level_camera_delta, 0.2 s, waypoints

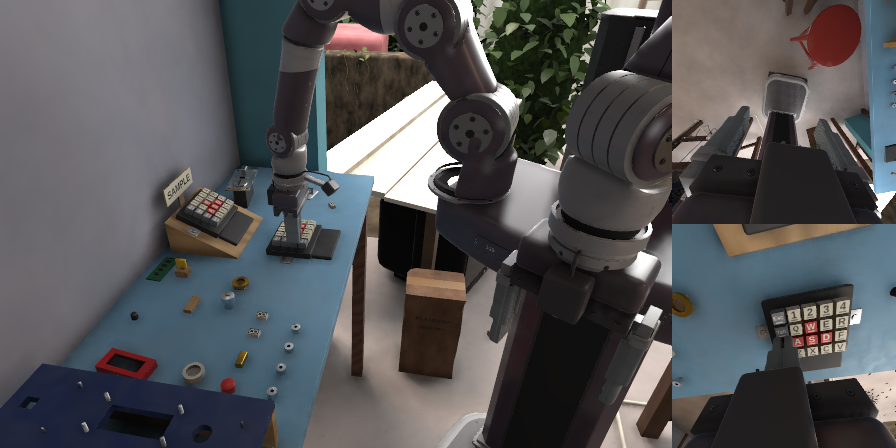R -95 541 821, 0 100 0, 19 0 98, 4. L 202 336 304, 0 100 0, -72 0 69, 94. Base. Camera 585, -1 53 85, 100 1 0

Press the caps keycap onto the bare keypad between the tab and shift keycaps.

R500504500500500499503 L499499501500500500500 B500500500
